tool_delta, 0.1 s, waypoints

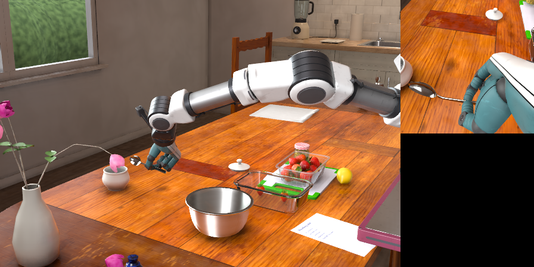R -137 519 1381, -49 86 10, 61 26 75, 0, tips 17 37 106, 20 50 108, 7 44 63, -10 43 56. Camera 643, 0 28 96, 100 0 0

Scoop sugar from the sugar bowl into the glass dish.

R513499501514509508501t503509495i501493495m500500500r500500500
